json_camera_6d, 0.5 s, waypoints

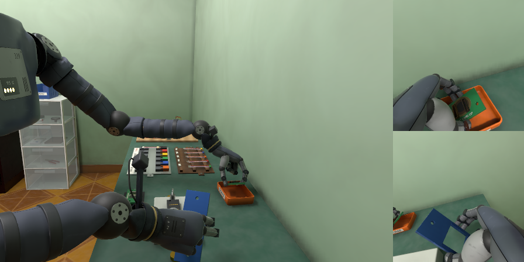R -7 209 587, 15 40 90, 98 9 -20, 51, tips 16 13 124, 24 78 126, 6 78 125, -10 42 56, -22 41 51. L 134 180 937, 6 97 -22, -98 2 -21, 43, tips 15 -16 124, 24 -74 126, 6 -74 125, -10 -43 56, -22 -41 51. Base. Camera 446, 4 -97 -24
{"right": {"position": [-0.007, 0.209, 0.587], "rotation": [0.158, -0.911, 0.380, 0.976, 0.087, -0.199], "gripper": 0.051, "thumb": [0.016, 0.013, 0.124], "index": [0.024, 0.078, 0.126], "middle": [0.006, 0.078, 0.125], "ring": [-0.010, 0.042, 0.056], "little": [-0.022, 0.041, 0.051]}, "left": {"position": [0.134, 0.180, 0.937], "rotation": [0.198, -0.233, -0.952, -0.978, 0.017, -0.207], "gripper": 0.043, "thumb": [0.015, -0.016, 0.124], "index": [0.024, -0.074, 0.126], "middle": [0.006, -0.074, 0.125], "ring": [-0.010, -0.043, 0.056], "little": [-0.022, -0.041, 0.051]}, "base": [0.000, 0.000, 0.000]}

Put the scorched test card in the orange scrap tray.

{"right": {"position": [-0.007, 0.208, 0.587], "rotation": [0.158, -0.911, 0.380, 0.976, 0.087, -0.198], "gripper": 0.036, "thumb": [0.018, 0.035, 0.120], "index": [0.023, 0.067, 0.124], "middle": [0.006, 0.067, 0.122], "ring": [-0.010, 0.042, 0.057], "little": [-0.021, 0.041, 0.051]}, "left": {"position": [0.133, 0.195, 0.942], "rotation": [0.198, -0.232, -0.952, -0.978, 0.019, -0.208], "gripper": 0.028, "thumb": [0.016, -0.034, 0.122], "index": [0.023, -0.064, 0.124], "middle": [0.006, -0.066, 0.123], "ring": [-0.010, -0.043, 0.055], "little": [-0.021, -0.041, 0.051]}, "base": [0.000, 0.000, 0.000]}
